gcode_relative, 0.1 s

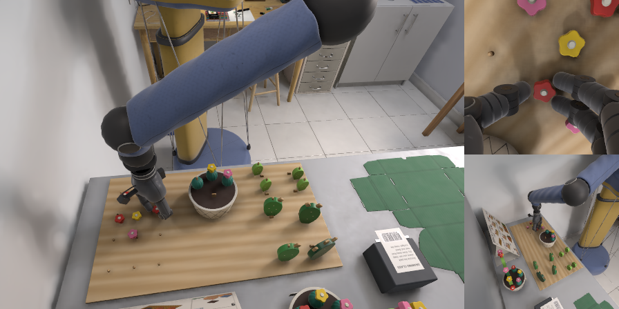R 113 -802 37, 0 1 -100, -88 47 0, 24, tips 0 -24 176, 15 23 178, -15 23 178. Base. Camera 411 -1126 740, -15 65 -75, 96 28 4

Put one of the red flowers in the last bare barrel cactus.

G91 G1 X0.0 Y0.0 Z0.0 A0.0 B0.0 C0.0 S18.2
M100 (thumb) 0.0 4.1 0.0
M100 (index) 0.0 -4.3 0.1
M100 (middle) 0.0 -6.1 0.1
